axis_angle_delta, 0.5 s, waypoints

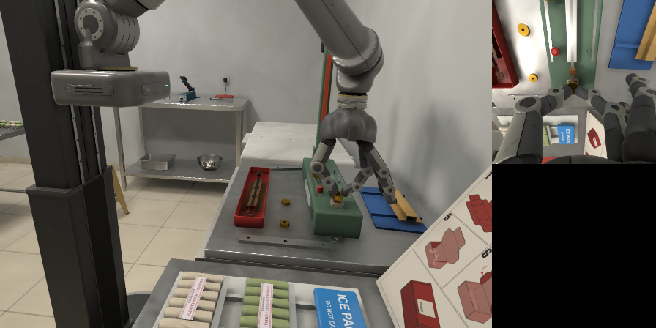R 647 -142 108, 1 0 -100, 100 -7 1, 5, tips 0 -16 173, 30 100 174, 0 12 176, -30 100 174. Base. Camera 499 -794 366, -9 94 -32, 99 11 3

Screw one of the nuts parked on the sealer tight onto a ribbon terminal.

position: -0.2 0.0 -0.6; rotation: 0.00 0.00 -1.00 60.3; gripper: 0.0; thumb: 0.0 0.3 -0.2; index: 0.0 -0.5 0.3; middle: 0.0 -1.2 -0.5; ring: 0.0 -0.5 0.2
base: 0.0 0.0 0.0
